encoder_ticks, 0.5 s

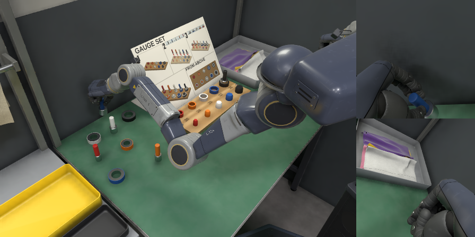R joints -11 37 40 122 -4 -113 -31, 450 -298 1032, 9 0 -100, 100 -4 9, 0, tips 21 44 80, 17 48 124, 6 43 74, -10 40 66, -22 39 60. L joints 51 46 -31 70 2 -63 37, 594 561 947, 24 10 -96, -58 -78 -23, 9, tips 15 -34 124, 24 -58 125, 6 -58 125, -10 -42 56, -22 -41 51. Torso joints 604. Base. Camera -311 602 1602, 71 -27 -65, -36 -93 0
1920,2467,2503,3439,2001,764,1694,0,21,44,80,17,48,124,6,43,74,-10,40,66,-22,39,60,2627,2570,1693,2841,2067,1327,2466,9,15,-34,124,24,-58,125,6,-58,125,-10,-42,56,-22,-41,51,604,0,0,2048

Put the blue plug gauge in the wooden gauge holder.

1919,2465,2504,3439,2003,766,1694,0,21,44,81,17,47,124,6,43,74,-10,40,66,-23,39,60,2689,2520,1696,3078,2168,1174,2333,0,17,-46,119,22,-51,122,6,-52,122,-10,-43,56,-21,-41,51,605,0,0,2048
